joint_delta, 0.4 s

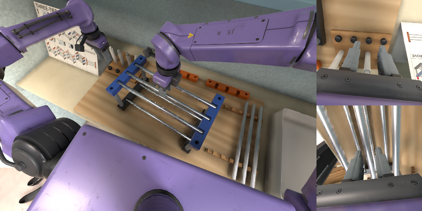R joints 132 0 66 98 110 79 -18, 370 87 218, 0 0 -100, 97 -24 0, 27. L joints 138 76 40 99 -50 -99 37, 481 445 172, 3 -1 -100, 20 98 0, 38. Torso joints 739. Base. Head 20 64. Camera 108 22 634, 41 15 -90, 34 -94 0

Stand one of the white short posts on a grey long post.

R550604493560503546482500 L418379525461430724527500 B500500500
